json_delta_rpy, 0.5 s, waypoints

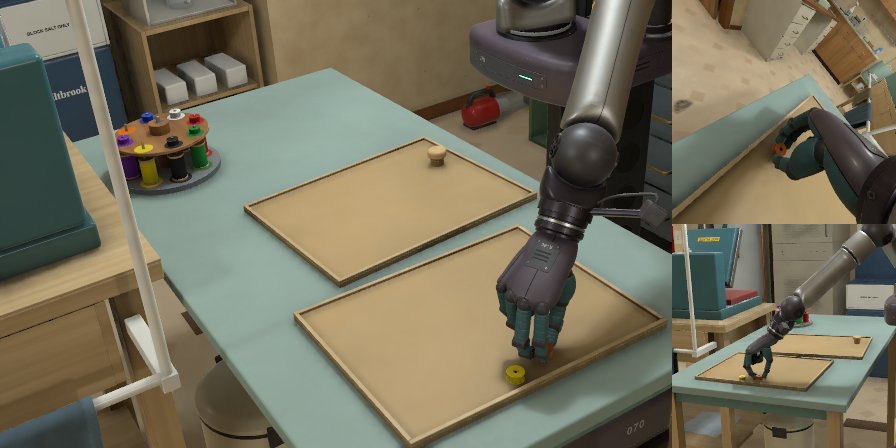R 477 511 807, 0 0 -100, 94 35 0, 15, tips 15 32 124, 24 62 125, 6 61 125, -10 40 62, -21 39 56. Base. Camera 1058 1156 1501, -38 -77 -51, -87 49 -10

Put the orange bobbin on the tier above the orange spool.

{"arm": {"position": {"x": 12.7, "y": -47.0, "z": 98.8}, "rotation": {"roll": 0.0, "pitch": 0.0, "yaw": -2.3}, "grip": 0.00, "thumb": {"thumb_x": 0.4, "thumb_y": 9.9, "thumb_z": -2.8}, "index": {"index_x": -0.6, "index_y": -4.5, "index_z": -1.4}, "middle": {"middle_x": 0.0, "middle_y": -4.6, "middle_z": -1.7}, "ring": {"ring_x": -0.4, "ring_y": 0.3, "ring_z": -4.2}, "little": {"little_x": 0.1, "little_y": 0.0, "little_z": -2.5}}, "base": {"forward": 0.0, "left": 0.2, "turn_left": 0.0}}
